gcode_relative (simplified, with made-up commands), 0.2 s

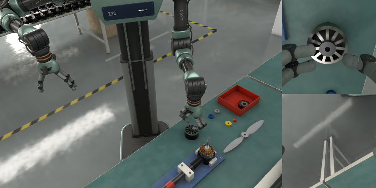R 321 -353 294, 0 0 -100, 0 100 0, 126, tips 0 -75 146, 12 74 147, -12 74 147. L 416 239 64, 0 0 -100, -83 -56 1, 33, tips 0 26 129, 12 -25 131, -12 -25 131. Base. Camera 1121 46 868, -77 -3 -64, 4 99 -10

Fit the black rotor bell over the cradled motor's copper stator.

T2 G91 G1 X0.0 Y0.0 Z0.0 A0.0 B0.0 C0.0 S33.6
